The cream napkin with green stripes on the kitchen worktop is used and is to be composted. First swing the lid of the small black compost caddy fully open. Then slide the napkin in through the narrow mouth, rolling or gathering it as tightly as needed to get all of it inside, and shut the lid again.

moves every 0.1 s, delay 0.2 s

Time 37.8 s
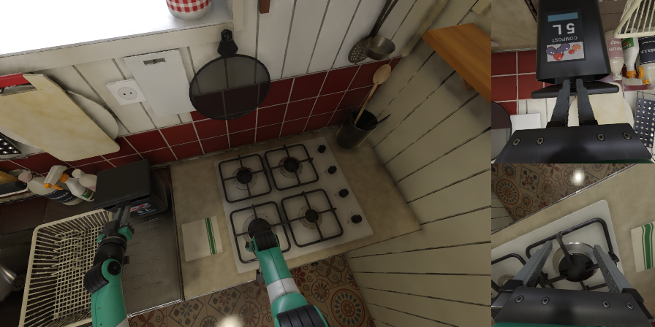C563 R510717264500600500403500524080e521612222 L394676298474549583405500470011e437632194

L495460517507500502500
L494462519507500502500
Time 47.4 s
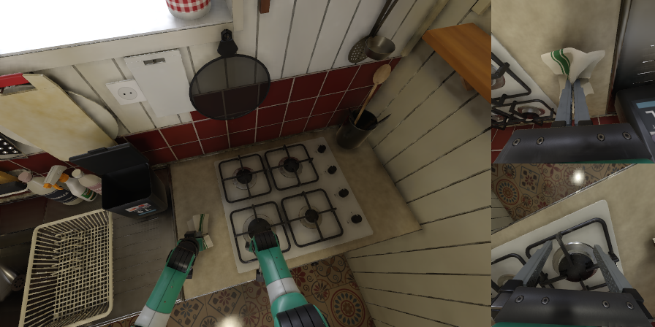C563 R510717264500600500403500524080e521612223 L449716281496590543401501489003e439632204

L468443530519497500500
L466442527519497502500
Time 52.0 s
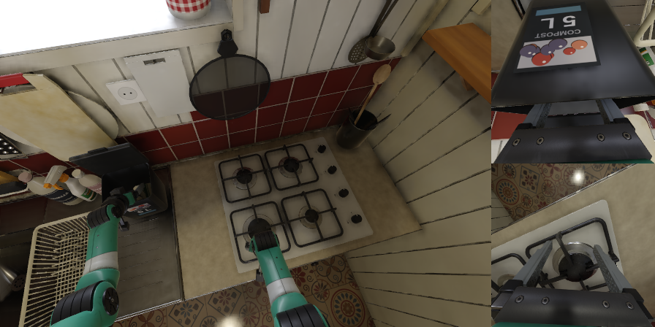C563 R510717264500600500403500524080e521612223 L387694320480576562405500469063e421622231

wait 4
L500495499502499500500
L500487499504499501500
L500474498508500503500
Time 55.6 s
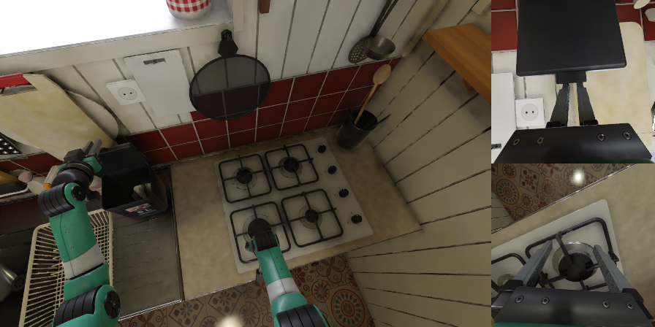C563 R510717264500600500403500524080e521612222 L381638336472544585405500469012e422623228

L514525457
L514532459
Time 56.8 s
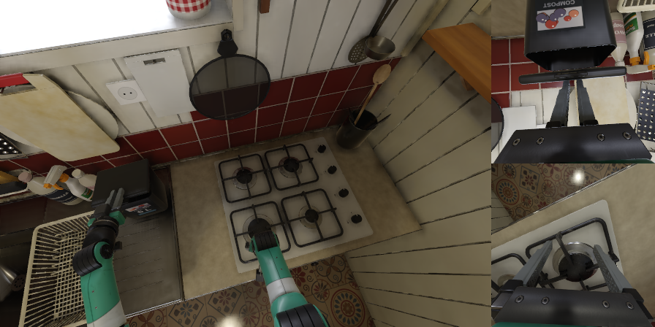C563 R510717264500600500403500524080e521612223 L391668307473550582405500469012e434632201

L500510499498500499500
L500507499
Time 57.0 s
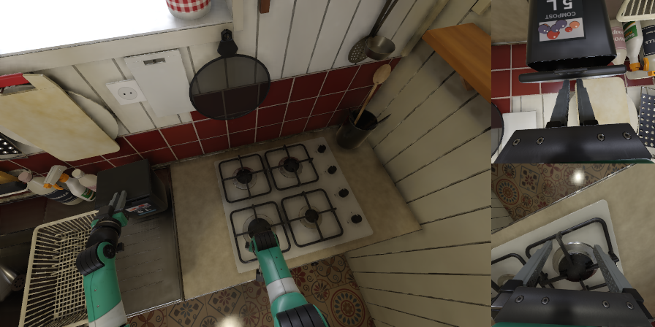C563 R510717264500600500403500524080e521612223 L391672306474553581405500469012e434632202

L500506499499500500500
L500504499499500500500
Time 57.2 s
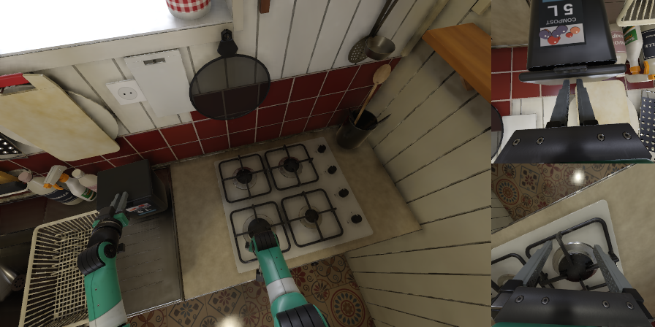C563 R510717264500600500403500524080e521612222 L391674306474554580405500469012e433632202

L500503500
hold
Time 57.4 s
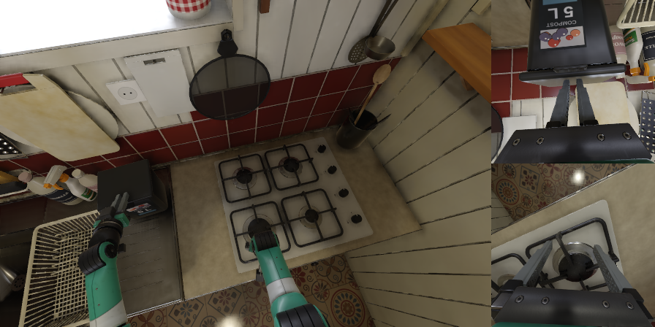C563 R510717264500600500403500524080e521612222 L391675306474554580405500469012e433632202

hold
L501503499
hold
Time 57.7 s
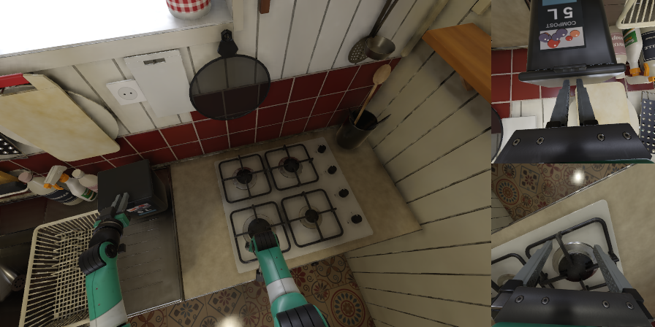C563 R510717264500600500403500524080e521612222 L391675306474554580405500469012e433632202

hold
L502498496
L503492492500500500540
L505483484502500500540
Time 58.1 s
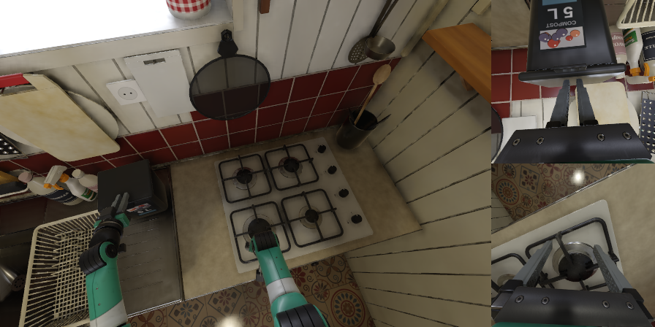C563 R510717264500600500403500524080e521612222 L391675306474554580405500469012e433632202

L507477477504500501540
L511479466505500501540
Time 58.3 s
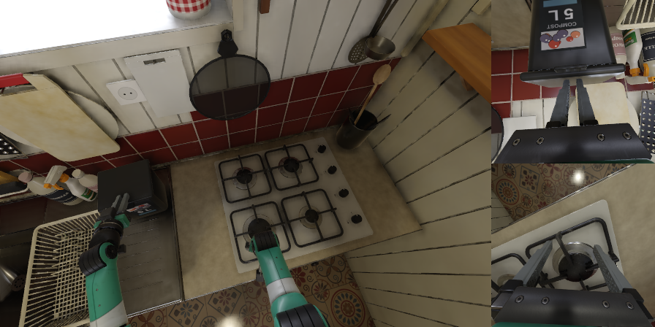C563 R510717264500600500403500524080e521612222 L392674305474555580405500469015e434632201

L514485458506500502536
L516491452506500502500
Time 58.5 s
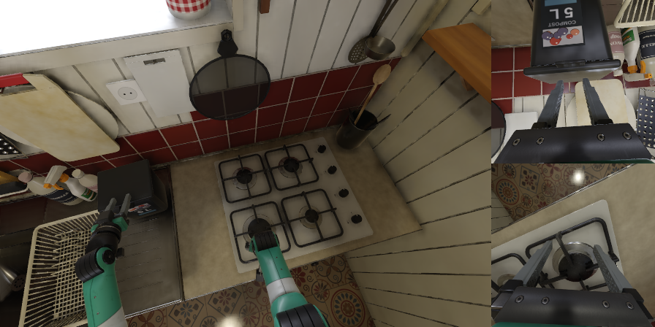C563 R510717264500600500403500524080e521612223 L393670302474553581405500469044e436632197

L516494451507500502500
L514496459506500502500
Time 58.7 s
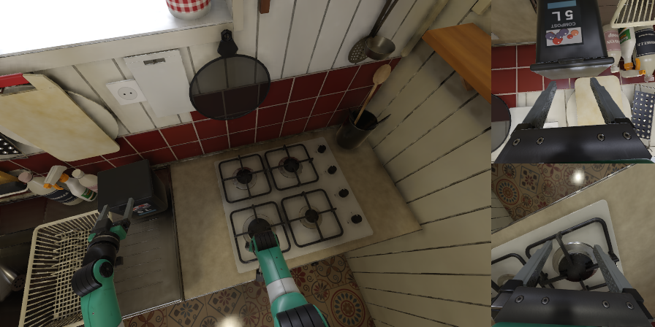C563 R510717264500600500403500524080e521612223 L395667295473550582405500469072e439632190

L510497470
L505498484503500501500
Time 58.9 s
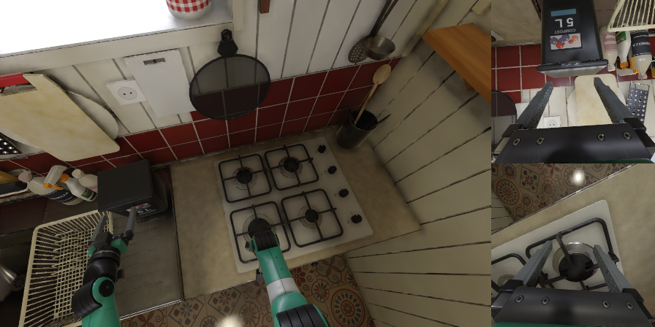C563 R510717264500600500403500524080e521612223 L397666287473547584405500469080e444631182

hold
hold
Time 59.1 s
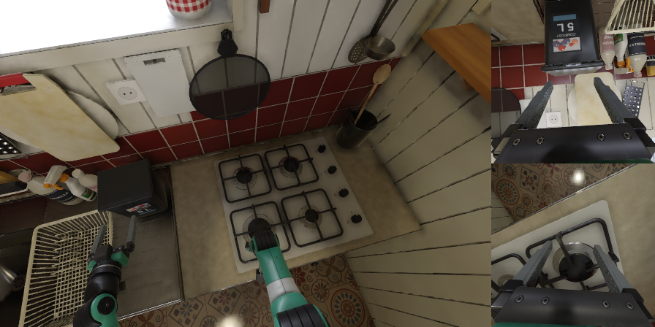C563 R510717264500600500403500524080e521612223 L400666281472544585405500469080e448629177

hold
hold
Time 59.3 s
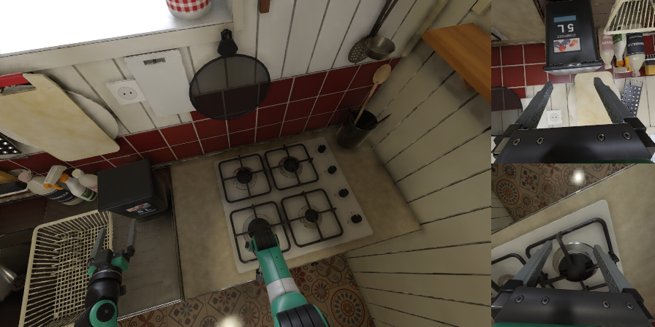C563 R510717264500600500403500524080e521612223 L400665279472543586405500469080e450628176

hold
hold
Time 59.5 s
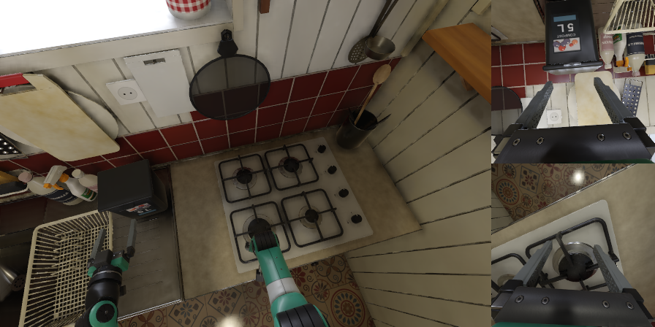C563 R510717264500600500403500524080e521612223 L400665279472543586405500469080e450628176

hold
hold
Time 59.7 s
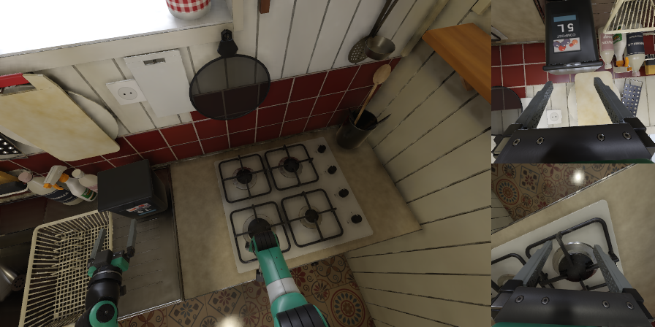C563 R510717264500600500403500524080e521612223 L400665279472543586405500469080e450628176

hold
hold
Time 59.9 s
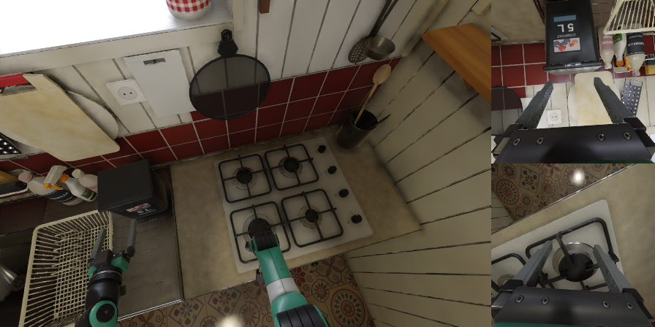C563 R510717264500600500403500524080e521612222 L400666279472543586405500469080e450628176

hold
hold
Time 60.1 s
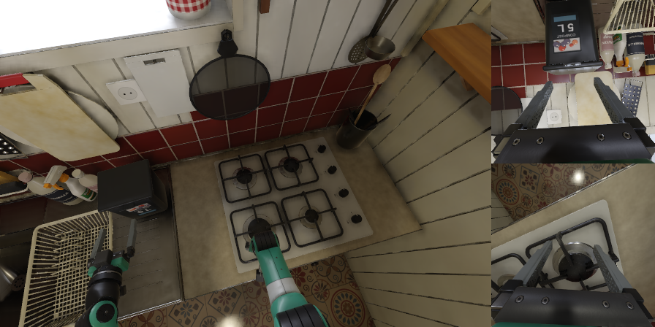C563 R510717264500600500403500524080e521612222 L400666279472543586405500469080e450628176

done
